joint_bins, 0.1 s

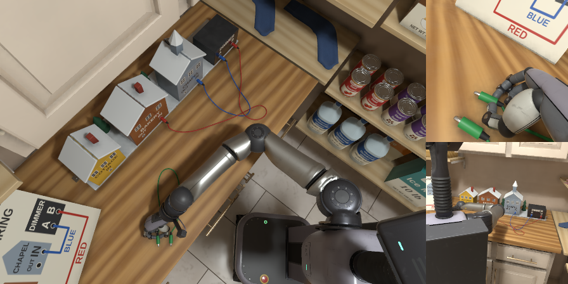R joints 76 44 94 93 75 40 -126, 571 -20 -1, -12 50 -86, 99 15 -5, 2, tips 15 28 90, 16 48 92, 6 37 56, -8 34 51. Torso joints 770. Base. Camera 435 -30 989, -2 -32 -95, -100 -8 5

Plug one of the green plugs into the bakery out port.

128 128 128 128 128 128 128 0 128 128 128 128 128 128 128 128 128 128 128 128 128 128 128 128
